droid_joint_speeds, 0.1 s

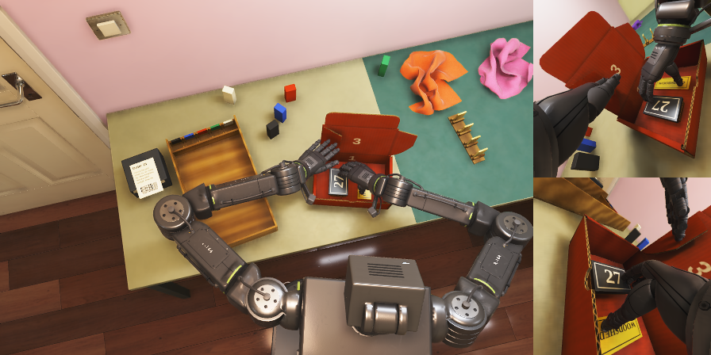R joints 61 39 -85 113 40 -44 32, 467 -3 29, 11 14 -98, 60 78 18, 75, tips 12 -4 105, 18 83 105, 3 84 105, -11 84 102, -24 84 88. L joints 81 58 -91 128 52 -50 44, 467 109 123, 10 -9 -99, -78 61 -14, 25, tips 47 -87 62, 23 -120 81, 6 -129 86, -15 -123 80, -33 -105 70. Torso joints 640. Base. Camera 9 157 1448, 30 7 -95, 9 -100 -5

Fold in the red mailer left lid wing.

[0.00, 0.00, 0.00, 0.00, 0.00, 0.00, 0.00, 0.06, 0.000, 0.000, 0.000, 0.000, 0.000, 0.000, 0.000, 0.000, 0.000, 0.000, 0.000, 0.000, 0.000, 0.000, 0.000, 0.02, 0.16, -0.02, 0.12, 0.16, 0.10, -0.23, 0.69, 0.000, 0.000, 0.000, 0.000, 0.000, 0.000, 0.000, 0.000, 0.000, 0.000, 0.011, 0.009, 0.000, 0.000, 0.000, 0.000, 0.000, 0.000, 0.00]
